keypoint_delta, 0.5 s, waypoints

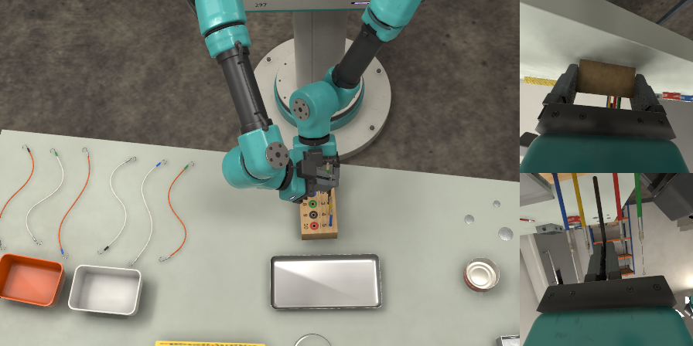R 45 1295 536, 82 58 3, -3 0 100, 4. L 27 1430 601, 2 78 -62, 100 0 3, 80. Camera 2260, -7 92 40, 100 7 0

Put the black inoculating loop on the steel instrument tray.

R432502469499495473515480457 L500500500490500500510500500
